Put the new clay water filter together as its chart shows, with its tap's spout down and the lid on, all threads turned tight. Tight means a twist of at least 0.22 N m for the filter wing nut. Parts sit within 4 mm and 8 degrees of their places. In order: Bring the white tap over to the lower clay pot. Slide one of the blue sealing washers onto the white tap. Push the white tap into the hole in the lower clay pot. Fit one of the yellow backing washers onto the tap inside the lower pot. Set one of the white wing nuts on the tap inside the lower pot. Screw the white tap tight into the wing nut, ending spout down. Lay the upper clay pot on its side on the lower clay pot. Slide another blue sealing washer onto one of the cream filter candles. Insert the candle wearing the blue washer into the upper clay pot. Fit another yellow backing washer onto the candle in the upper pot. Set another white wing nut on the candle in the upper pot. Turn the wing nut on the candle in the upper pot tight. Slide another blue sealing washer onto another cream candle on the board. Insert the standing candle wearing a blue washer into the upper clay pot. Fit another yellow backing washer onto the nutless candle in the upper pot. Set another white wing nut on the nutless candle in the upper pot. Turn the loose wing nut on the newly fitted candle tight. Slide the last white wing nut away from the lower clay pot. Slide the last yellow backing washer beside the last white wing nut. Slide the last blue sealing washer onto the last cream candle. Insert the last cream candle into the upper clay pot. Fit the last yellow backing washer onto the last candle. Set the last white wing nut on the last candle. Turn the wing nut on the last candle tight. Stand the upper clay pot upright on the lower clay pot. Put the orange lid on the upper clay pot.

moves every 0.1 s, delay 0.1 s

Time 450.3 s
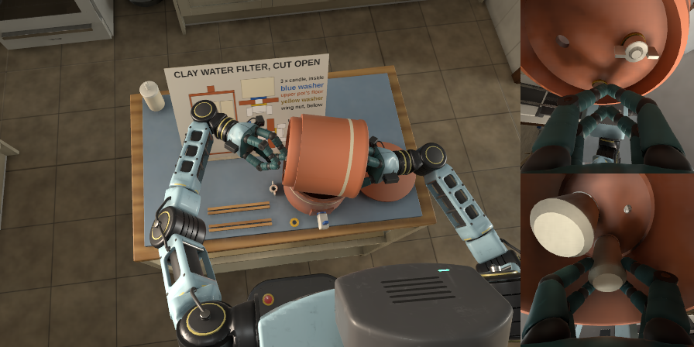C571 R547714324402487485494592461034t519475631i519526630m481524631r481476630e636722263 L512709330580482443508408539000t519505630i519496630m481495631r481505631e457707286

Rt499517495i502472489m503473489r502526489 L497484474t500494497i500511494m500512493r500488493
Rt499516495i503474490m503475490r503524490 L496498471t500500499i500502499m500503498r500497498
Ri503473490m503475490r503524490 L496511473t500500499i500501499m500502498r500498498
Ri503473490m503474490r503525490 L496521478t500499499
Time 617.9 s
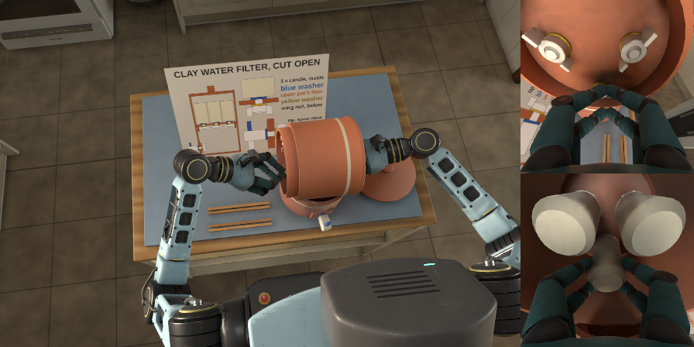C571 R545728332404524485488510599035t518474630i519525631m481524630r481476630e638713275 L512727325585552506513490401000t519505628i519494627m481494628r481504628e450726251

Ri505464482m505466484r505534483 Lm500524486
Ri505464482m505466484r505534483
Ri505464482m505466484r505534484 Lt500485492i500524485r500476485
Ri505464482m505466484r505534484 Lm500525485
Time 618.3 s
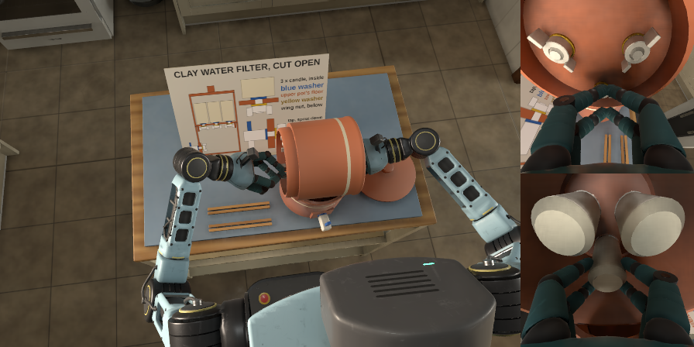C571 R545728332404524485488510599035t518475630i519525631m481524630r481476630e638713275 L511726326585552506513490401000t519505628i519495628m481494628r481504628e450726252

Ri505464482m505466484r505534484 Lt500487493i500521487m500522487r500478486
Ri505464482m505466484r505534483 Lt500493497i500513493m500513493r500487493
Ri505464482m505466484r505534483 Lt500500501i500503499m500503498r500496498
Ri505464482m505466484r505534484 Lt500504502i500498501m500498501r500502501
Ri505464482m505466484r505534484 L498498499i500497501m500498501r500503501
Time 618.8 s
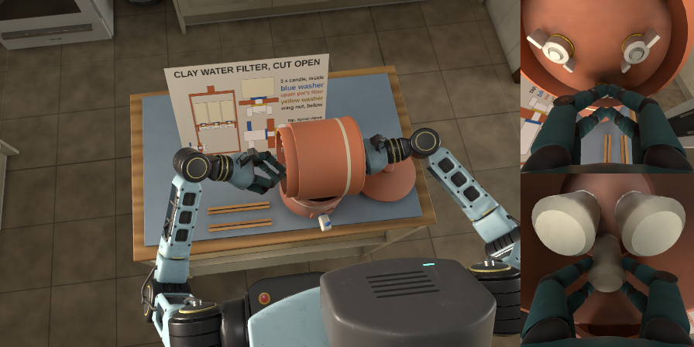C571 R545728332404524486488510599035t518475630i519525631m481524630r481476630e638713275 L511726325585552506513490401000t519507629i519494629m481493629r481505629e450726252

Ri505464482m505466484r505534484 L495497498t500505501i500495501m500496501r500505501
Ri505464482m505466484r505534483 L491497498498499498500t500506501i500493502m500494502r500508502
Ri505464482m505466484r505534483 L487498498495496494500t500506501i500493502m500493502r500508502
Ri505464482m505466484r505534484 L487500499489493487500t500503500m500496501r500506501
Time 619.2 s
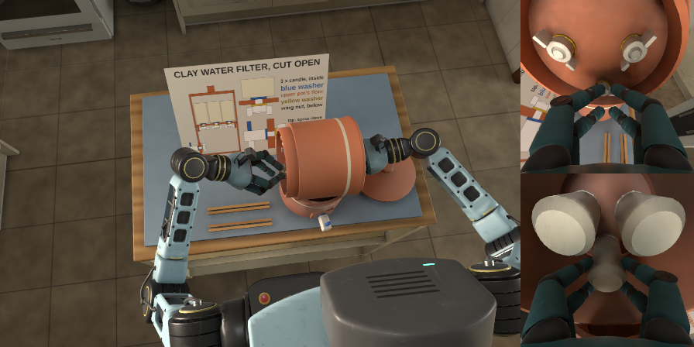C571 R545728332404524486488510599035t518475630i519525631m481524630r481476630e638713275 L510726325586551506514489402009t519513631i519488630m481488631r481511631e449726252

Ri505464482m505466484r505534484 L491503501481488478500t500501500i500498500r500503500
Ri505464482m505466484r505534484 L497506502474486470500r500501500
Ri505464482m505466484r505534483 L502507503469486466500t500499500r500499500
Ri505464482m505466484r505534483 L503507503465487466500m500501500
